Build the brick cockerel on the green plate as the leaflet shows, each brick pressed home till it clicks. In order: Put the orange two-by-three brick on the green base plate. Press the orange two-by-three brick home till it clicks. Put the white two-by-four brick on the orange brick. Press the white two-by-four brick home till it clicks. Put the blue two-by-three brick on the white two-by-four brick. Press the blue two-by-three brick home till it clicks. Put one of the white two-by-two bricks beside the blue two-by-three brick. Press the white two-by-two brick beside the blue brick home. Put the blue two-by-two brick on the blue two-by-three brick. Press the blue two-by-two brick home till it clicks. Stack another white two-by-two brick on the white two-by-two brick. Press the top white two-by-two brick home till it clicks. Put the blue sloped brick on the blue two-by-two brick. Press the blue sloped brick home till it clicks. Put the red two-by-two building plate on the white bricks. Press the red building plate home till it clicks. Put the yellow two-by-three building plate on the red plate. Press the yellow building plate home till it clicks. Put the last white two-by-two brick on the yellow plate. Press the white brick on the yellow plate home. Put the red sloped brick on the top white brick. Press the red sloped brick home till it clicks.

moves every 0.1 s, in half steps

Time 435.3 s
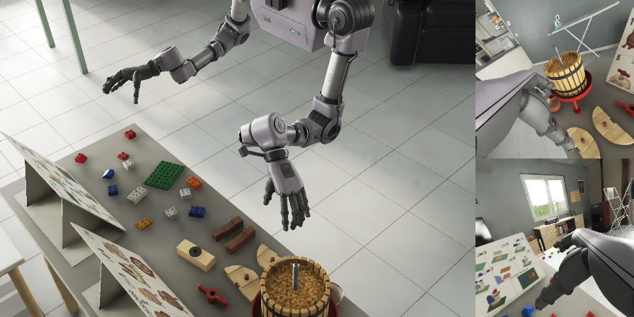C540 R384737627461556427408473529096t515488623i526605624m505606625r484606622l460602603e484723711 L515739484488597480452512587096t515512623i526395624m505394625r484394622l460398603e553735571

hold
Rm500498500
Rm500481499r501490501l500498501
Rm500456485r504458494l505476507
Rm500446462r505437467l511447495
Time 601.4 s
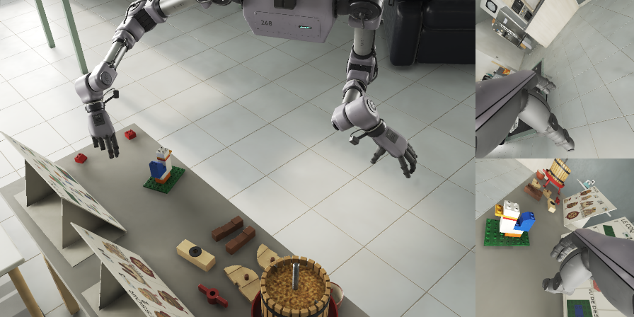C540 R377765586498600497539498408046t515516625i523577626m505578625r489540566l473538560e405687673 L607767558513598515416503554096t515512623i526395624m505394625r484394622l460398603e594729644

R432514527502538501500
R435514531502538501500
R433516537501538498500
R432514538501538498500
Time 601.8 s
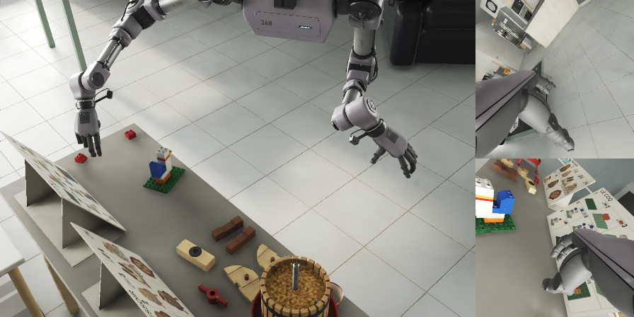C540 R363768593498600499512499401046t515516625i523577626m505578625r489540566l473538560e404684674 L607767558513598515416503554096t515512623i526395624m505394625r484394622l460398603e594729644

R432516543501538498500
R434516547500538500500
R429522551500538500500
R429528548501536498500
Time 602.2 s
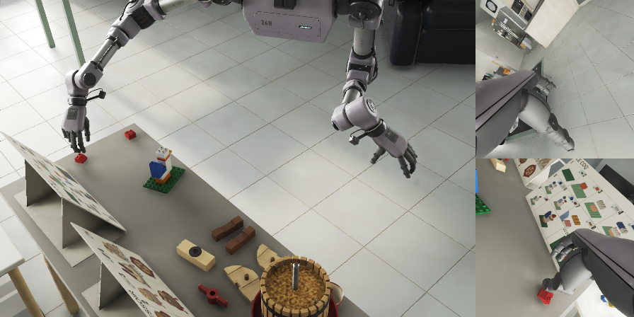C540 R348771603499600499485499401046t515516625i523577626m505578625r489540566l473538560e404684675 L607767558513598515416503554096t515512623i526395624m505394625r484394622l460398603e594729644

R436536543501532498500
R448540536500528500500
R467536524502518501500
R484530511502512501500
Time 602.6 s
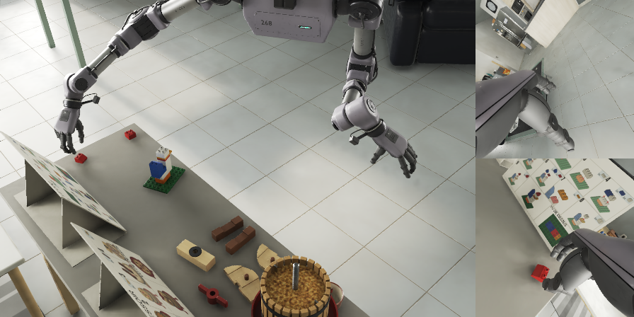C540 R339779610500600500468500405046t515516625i523577626m505578625r489540566l473538560e407693670 L607767558513598515416503554096t515512623i526395624m505394625r484394622l460398603e594729644

R495520501
R499510502
R500504500500500500500
hold
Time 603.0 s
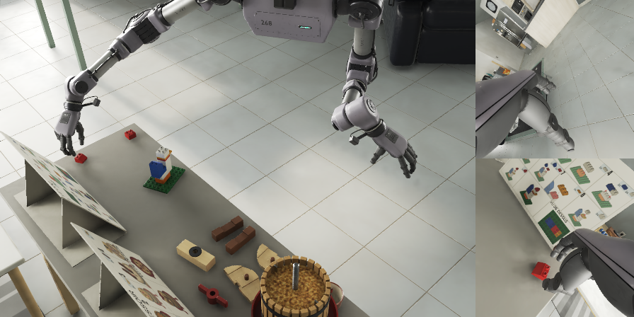C540 R338781610500600500466500406046t515516625i523577626m505578625r489540566l473538560e408695668 L607767558513598515416503554096t515512623i526395624m505394625r484394622l460398603e594729644

hold
R500500500
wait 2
R502514497
R506530494
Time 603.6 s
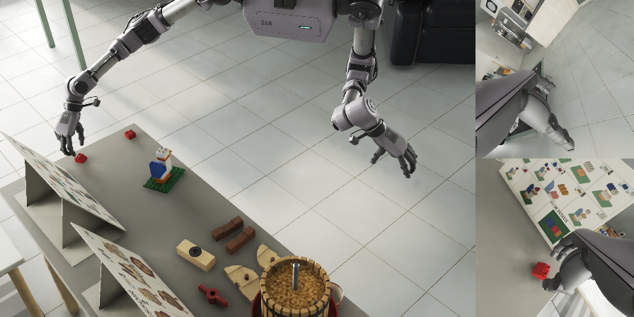C540 R338782610500600500466500406046t515516625i523577626m505578625r489540566l473538560e408696667 L607767558513598515416503554096t515512623i526395624m505394625r484394622l460398603e594729644

R509540494500502500500
R506540494
R502532497
R501522498
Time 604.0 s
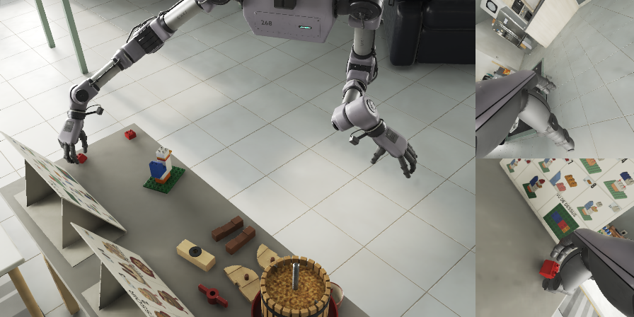C540 R340790609500600500466500406046t515516625i523577626m505578625r489540566l473538560e411702661 L607767558513598515416503554096t515512623i526395624m505394625r484394622l460398603e594729644

R500512500
hold
hold
Rt500503500i500497500m500498500
Rt500506500i499493500m500495500
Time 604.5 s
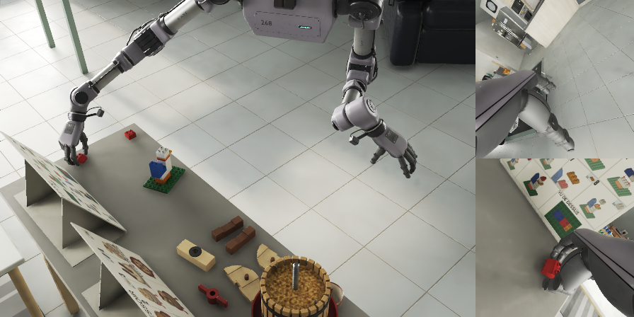C540 R340791609500600500466500406045t515517625i523577626m505577625r489540566l473538560e411703659 L607767558513598515416503554096t515512623i526395624m505394625r484394622l460398603e594729644

Rt500509500i499490500m500492500
Rt500510500m500490500
Rt500504500i499494499m500495500
Rt500499500i500497499m500495500
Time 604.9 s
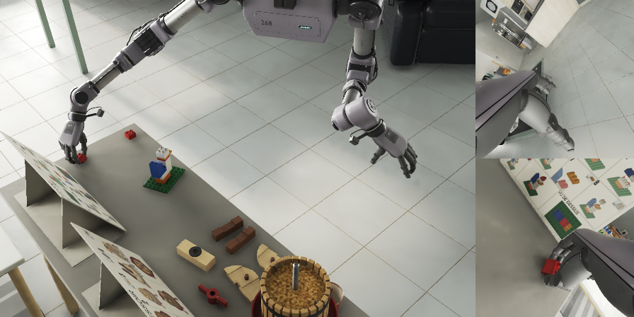C540 R340791609500600500466500406029t515524625i522568626m505569626r489540566l473538560e411703659 L607767558513598515416503554096t515512623i526395624m505394625r484394622l460398603e594729644

Rt501513497i499491498m500494498r500500499l500500499
Rt503528491i499486496m500490496r500500497l500500497
R500498500t504534487i499484495m500488494
R502482501500502500500t503530489i499485495m500489495r500500497l500500498
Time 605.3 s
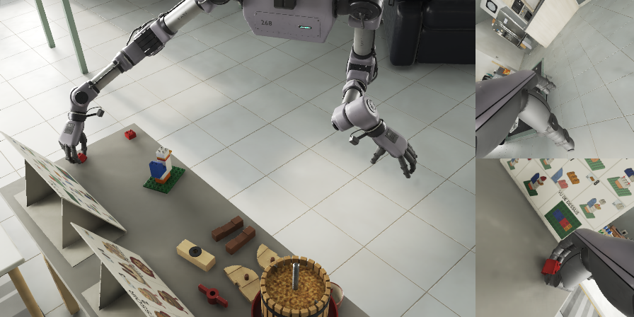C540 R340791609500600500466500406026t515525624i522566625m505567625r489540564l473538558e411703660 L607767558513598515416503554096t515512623i526395624m505394625r484394622l460398603e594729644

R504464500500506500500t503527491i499486496r500500497l500500498
R518450497502514501500t503525492m500489496r500500497l500500498
R537446490500524500500t503522493i499487496m500490496r500500497l500500498
R554452484498530499500t503520494i499488497m500491497r500501497l500500498
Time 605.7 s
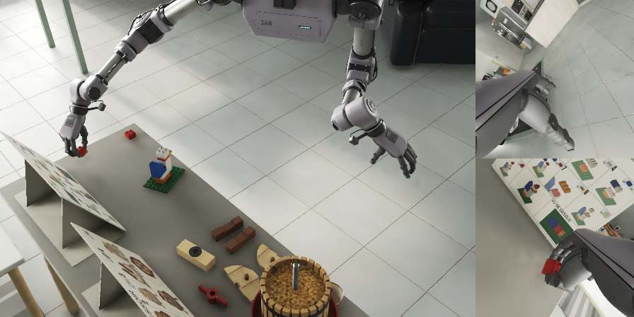C540 R343782608499600501456501410026t514526624i522567626m505567625r489540560l473538555e410696674 L607767558513598515416503554096t515512623i526395624m505394625r484394622l460398603e594729644

R559462480498532499500t503518495i499489497m500492497l500501498
R562468479498532499500t502517495m500493497r500501498l500501498
R564472480498534499500r500501498l500501498
R564476480498538499500t502518495l500501498
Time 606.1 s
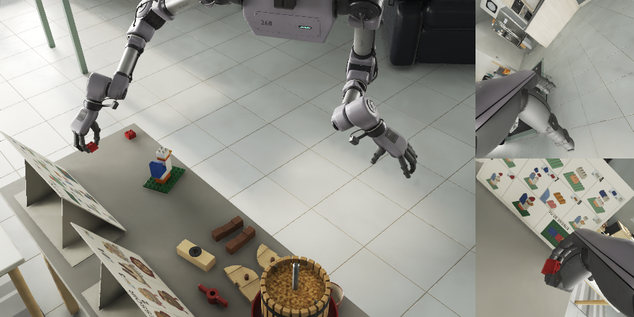C540 R356774604500600501437501422027t515526624i522567626m505567625r488542557l473539553e411689684 L607767558513598515416503554096t515512623i526395624m505394625r484394622l460398603e594729644

R562478479500540500500t502521494i499488497m500491497r500501499
R561480481499540502500t502523493i499487496m500490497r500501499l500501499
R557482483497538501500
R557484483498538499500t503523493
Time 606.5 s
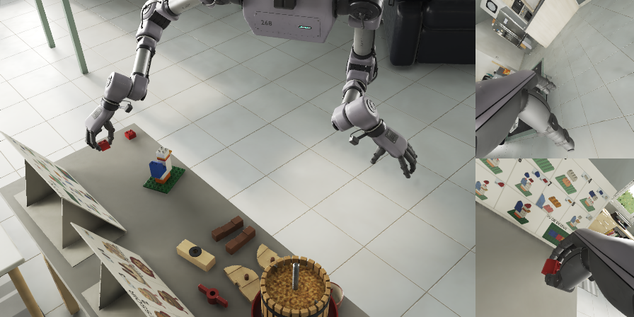C540 R369770600499600500417499444026t514526624i522567626m505567625r488543556l472540551e416693687 L607767558513598515416503554096t515512623i526395624m505394625r484394622l460398603e594729644

R555484482501538498500m500490496
R556484480500538500500
R555484482500536500500
R557484483500538500500
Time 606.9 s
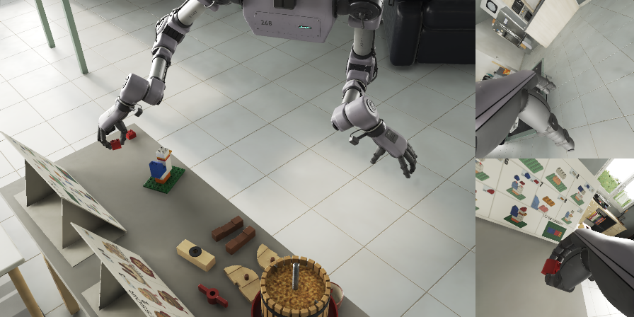C540 R381766596499600500405499468026t515526624i522567626m505567625r488543556l472540551e428709684 L607767558513598515416503554096t515512623i526395624m505394625r484394622l460398603e594729644

R557486483501538498500
R560486482501538498500
R561484481502536501500
R563484482502536501500
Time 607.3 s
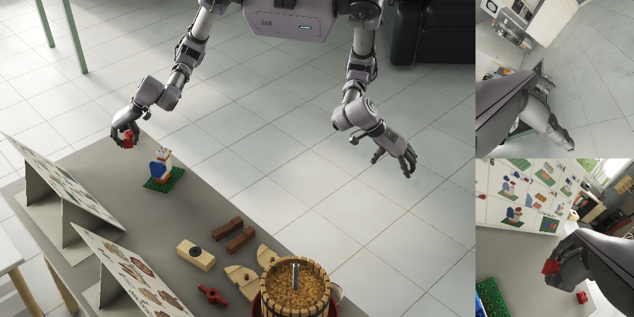C540 R393763593499600500400499496026t515526624i522567626m505567625r488543556l472540551e446726671 L607767558513598515416503554096t515512623i526395624m505394625r484394622l460398603e594729644

R565484478501538498500
R567484478501538498500
R573482476500538500500
R575484477502534501500
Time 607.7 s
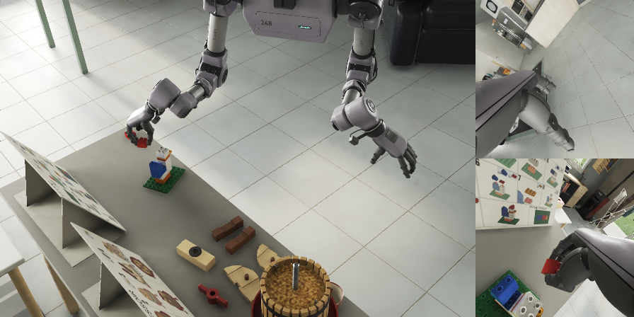C540 R408759588500600499403500523026t515526624i522567626m505567625r488543556l472540551e467736653 L607767558513598515416503554096t515512623i526395624m505394625r484394622l460398603e594729644

R569488479503528499500
R555496482501522498500
R531508491
R513516498500504500500
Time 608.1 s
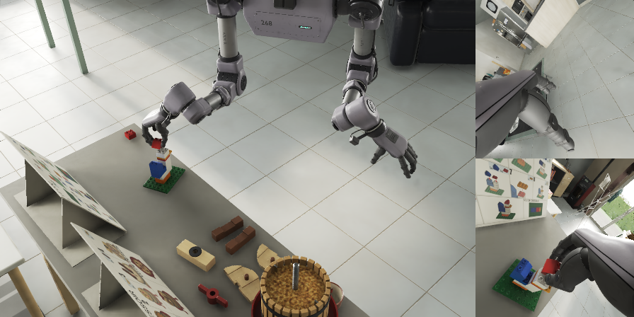C540 R420758585500600500408500538026t515526624i522567626m505567625r488543556l472540551e481737642 L607767558513598515416503554096t515512623i526395624m505394625r484394622l460398603e594729644

R504514500
R503506499
R501502498
hold
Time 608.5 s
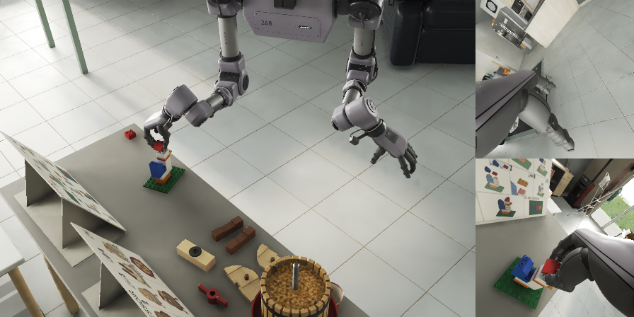C540 R420760585500600500408500539026t515526624i522567626m505567625r488543556l472540551e482737642 L607767558513598515416503554096t515512623i526395624m505394625r484394622l460398603e594729644

hold
R505500499500502500500
R511502497499504502500
R512506496499504502500
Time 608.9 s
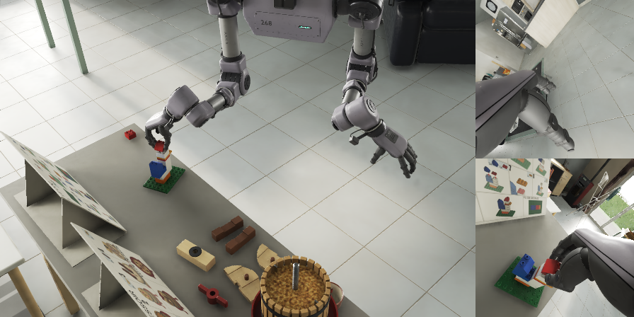C540 R422760584499600500409499541026t515526624i522567626m505567625r488543556l472540551e484737641 L607767558513598515416503554096t515512623i526395624m505394625r484394622l460398603e594729644

R508506498502504501500
R503504499
hold
hold
R500500500
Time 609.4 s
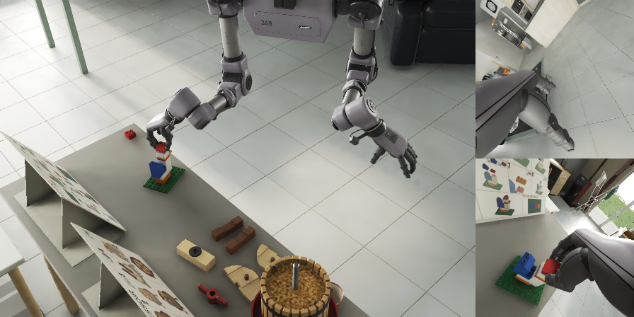C540 R422761584499600500409499542026t515526624i522567626m505567625r488543556l472540551e485736641 L607767558513598515416503554096t515512623i526395624m505394625r484394622l460398603e594729644

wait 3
R500500500498500499500
hold
hold
R499502502500502500500
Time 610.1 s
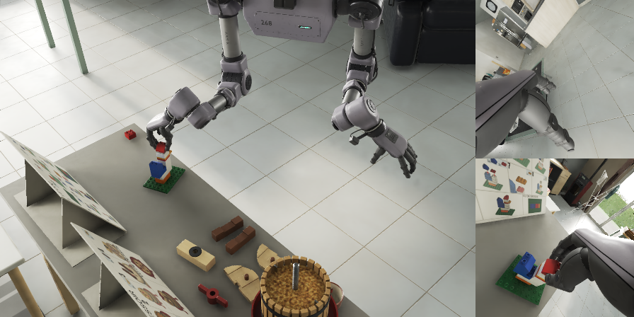C540 R422761584499600500409500542026t515526624i522567626m505567625r488543556l472540551e485736641 L607767558513598515416503554096t515512623i526395624m505394625r484394622l460398603e594729644

hold
R499502502
R499502502
R499504502
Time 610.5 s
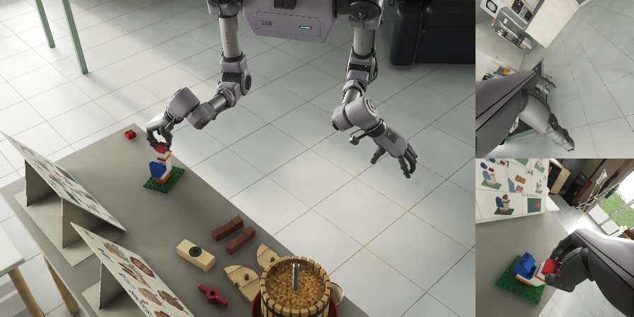C540 R422761584499600500410500543026t515526624i522567626m505567625r488543556l472540551e485736641 L607767558513598515416503554096t515512623i526395624m505394625r484394622l460398603e594729644

R499504502
R500506500
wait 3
R500502500
R500498500t503518495i499490497m500493497
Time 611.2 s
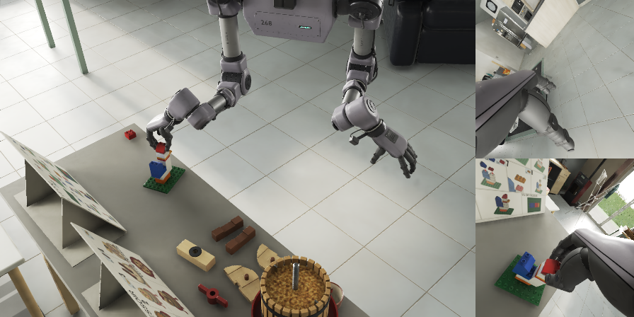C540 R422762584499600500410499543026t515526624i522566625m505567625r488543556l472540551e485736642 L607767558513598515416503554096t515512623i526395624m505394625r484394622l460398603e594729644

Rt501506499i500497499m500497499
Rt500499500i500501500m500501500
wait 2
Rt500499500i500501500m500501500
Rt500498500i500503500m500503500
Rt500494500i501508500m500507500r500499503l500499502
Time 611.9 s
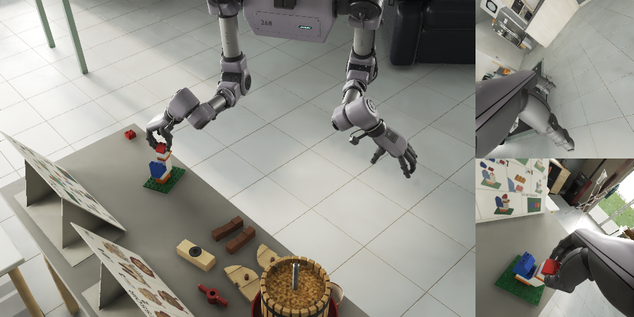C540 R422762584499600500410500543032t515523624i522569626m505570625r488543556l472540551e485737641 L607767558513598515416503554096t515512623i526395624m505394625r484394622l460398603e594729644

Rt500491500i501510500m500509500r500499505l500499504
Rm500507500r500499505l500499504
Rr500499505l500499505
Rr500499505l500499504
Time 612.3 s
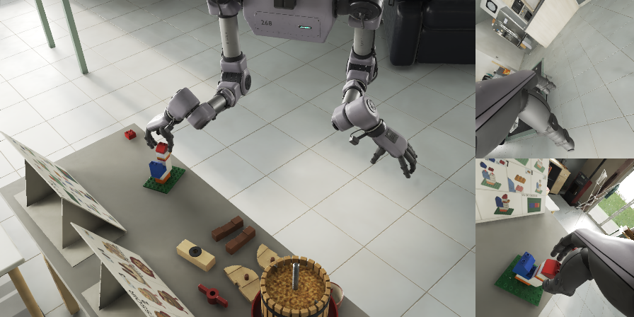C540 R422762584499600500410500543050t515514624i523579626m505579625r488541562l473539556e485736641 L607767558513598515416503554096t515512623i526395624m505394625r484394622l460398603e594729644

Rr500499504l500499503
Rl500499502
R500496500499500502500
R500482500496500502500
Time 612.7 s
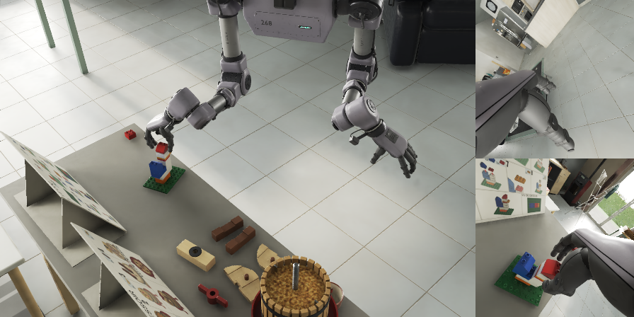C540 R422761584499600499410499543051t515514624i523579626m505579625r489540565l473538559e485736641 L607767558513598515416503554096t515512623i526395624m505394625r484394622l460398603e594729644

R498466503492500505500
R485464514488498509500
R472474523485496510500
R468490525488496509500
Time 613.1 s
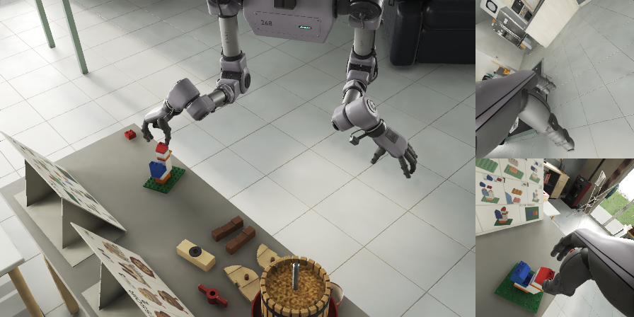C540 R419755586494599491409498542051t515514624i523579626m505579625r489540566l473537559e483737646 L607767558513598515416503554096t515512623i526395624m505394625r484394622l460398603e594729644

R475504518491498506500
R487514506
R496516500
R498516499502500501500
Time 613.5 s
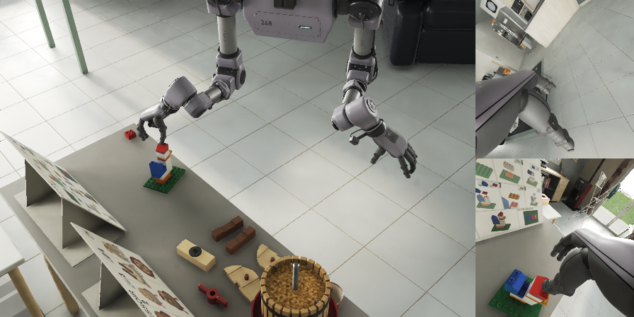C540 R415757589491599487409497541050t515514624i523579626m505579625r489540566l473537559e480737652 L607767558513598515416503554096t515512623i526395624m505394625r484394622l460398603e594729644

R500518500503502502500
R503522499502502504500t501500500
R504524498502502504500
R504528500t502501501
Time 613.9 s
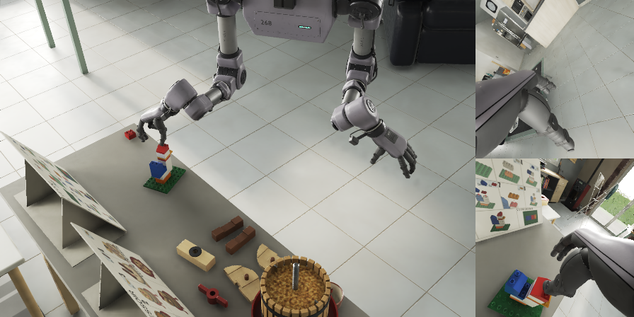C540 R415758588489599488409495542051t513513624i523579626m505579625r489540566l473537559e481736652 L607767558513598515416503554096t515512623i526395624m505394625r484394622l460398603e594729644

R503530502
Rt503501501
Rt504501501
hold
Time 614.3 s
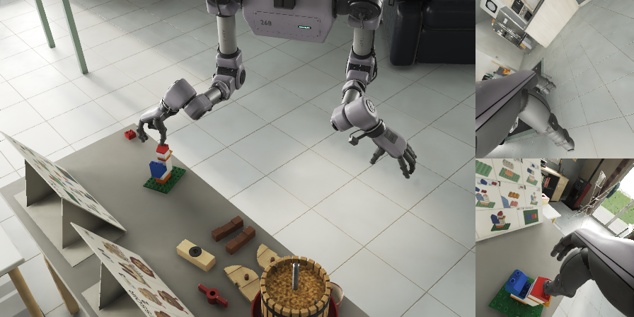C540 R415758588491599487409497541051t513514624i523579626m505579625r489540566l473537559e480737652 L607767558513598515416503554096t515512623i526395624m505394625r484394622l460398603e594729644

Rt505501502
hold
Rt505502502
R504528500t503502501i500499500m500499500
R504520500504500505500t502503500i500498500
R504508500502500504500t502508499i500495499m500496499r500500499l500500499
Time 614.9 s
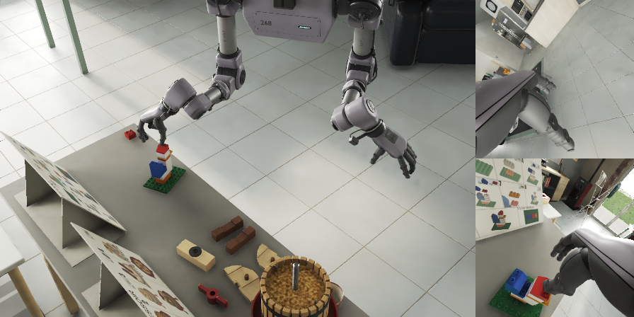C540 R415758588492599488409497541048t514515624i523578626m505578625r489540565l473537559e480737652 L607767558513598515416503554096t515512623i526395624m505394625r484394622l460398603e594729644

R503494502501500503500t502514498i499492499m500493499r500500497l500500497
R501478505t501497500i500503500m500503500r500500501l500500501
R500466512498500503500t500489501i501510501m500509501
R502466524497500505500t499483501i501513500m500512501l500500502
